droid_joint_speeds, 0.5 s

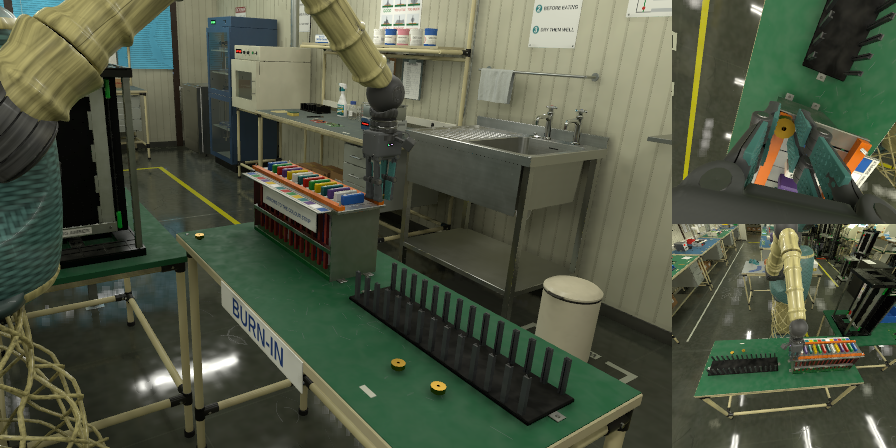R joints 135 1 -3 89 2 -45 93, 834 -262 216, 1 0 -100, -99 12 -1, 21. Torso joints 671. Base. Camera -84 -1080 538, 65 69 -32, 73 -68 4

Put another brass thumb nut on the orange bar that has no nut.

[0.00, 0.00, 0.00, 0.00, 0.00, 0.00, 0.00, 0.72, 0.000, 0.000, 0.000, 0.000]
